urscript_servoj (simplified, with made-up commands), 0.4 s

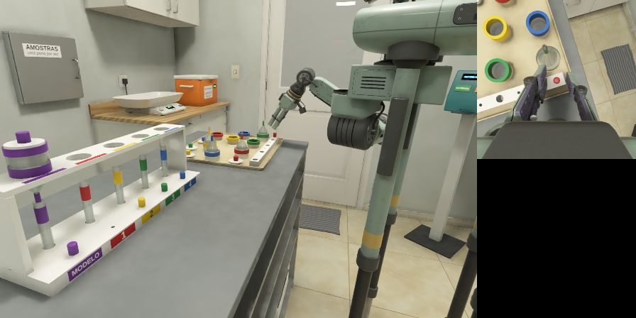R joints 98 78 -61 119 -97 92 -164, 637 -293 94, 52 0 -86, 0 -100 0, 36. Torso joints 617. Base. Camera 22 837 343, 56 -77 -32, -80 -59 2
servoj([1.7062, 1.3543, -1.0593, 2.0712, -1.6863, 1.5991, -2.8688])
rq_move(179)
set_torso([0.617])
set_base([0.000, 0.000, 0.0000])

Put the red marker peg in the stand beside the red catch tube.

servoj([1.7172, 1.3004, -1.0999, 2.0925, -1.7431, 1.5856, -2.8800])
set_base([0.000, 0.000, -0.0001])
